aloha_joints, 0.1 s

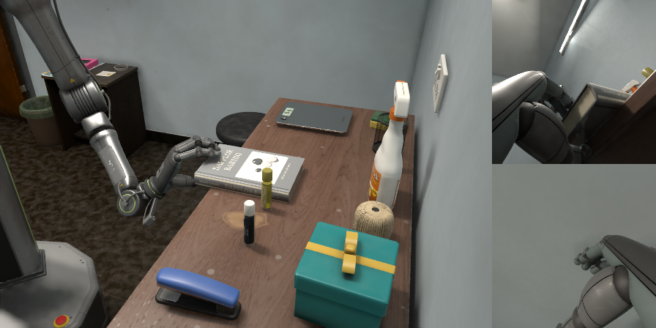R joints 12 6 121 -15 -51 102, 703 -277 309, 88 45 -14, 46 -89 3, 114, tips 18 -13 147, 25 124 148, 5 125 149, -15 125 145, -33 123 122. L joints -9 15 61 -117 -93 134, 355 641 16, 29 96 0, 0 0 -100, 51, tips 18 -21 148, 25 -89 149, 5 -91 149, -14 -90 145, -33 -93 130. Torso joints 812. Camera 1205 331 574, -77 36 -53, 43 90 0
[-0.153, 0.264, 1.071, -2.038, -1.616, 2.346, 0.45, 0.018, -0.021, 0.148, 0.025, -0.089, 0.149, 0.005, -0.091, 0.149, -0.014, -0.090, 0.145, -0.033, -0.093, 0.130, 0.212, 0.111, 2.115, -0.269, -0.882, 1.774, 1.00, 0.018, -0.013, 0.147, 0.025, 0.124, 0.148, 0.005, 0.125, 0.149, -0.015, 0.125, 0.145, -0.033, 0.123, 0.122, 0.812]

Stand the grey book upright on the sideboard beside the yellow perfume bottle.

[-0.154, 0.265, 1.073, -2.037, -1.615, 2.344, 0.41, 0.018, -0.022, 0.148, 0.025, -0.090, 0.149, 0.005, -0.088, 0.149, -0.014, -0.090, 0.145, -0.033, -0.093, 0.130, 0.212, 0.111, 2.115, -0.269, -0.881, 1.775, 1.00, 0.018, -0.013, 0.147, 0.025, 0.124, 0.148, 0.005, 0.125, 0.149, -0.015, 0.125, 0.145, -0.033, 0.123, 0.122, 0.812]
